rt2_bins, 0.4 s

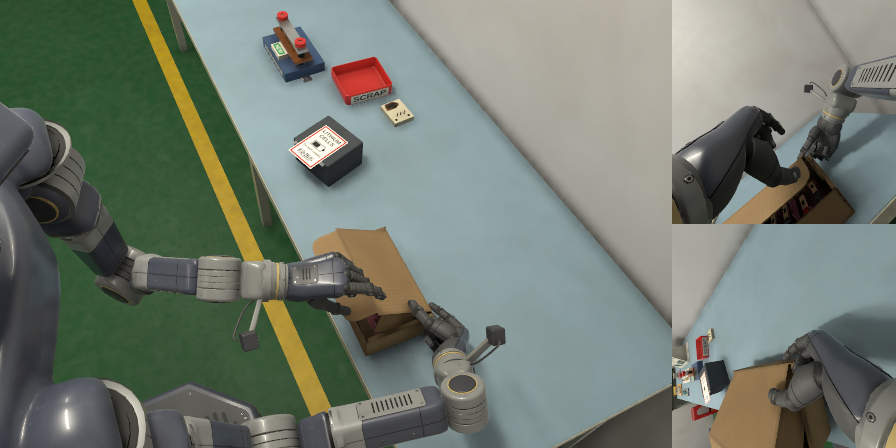R 599 -86 76, -14 97 -18, 71 -3 -70, 33, tips 15 13 124, 15 80 126, 7 44 74, -10 40 66, -22 39 60. L 469 -76 184, 61 -23 -76, -70 28 -65, 38, tips 15 -10 124, 15 -84 126, 6 -43 74, -10 -40 66, -21 -39 60. Base. Camera 254 -449 1032, 24 52 -82, 91 -42 -1

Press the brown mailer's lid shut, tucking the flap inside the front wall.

0 128 128 128 128 128 128 172 128 128 128 128 128 128 128 128 128 128 128 128 128 128 128 129 128 127 128 128 128 153 128 128 128 128 128 128 128 128 128 128 128 128 128 128 128 128 128 128
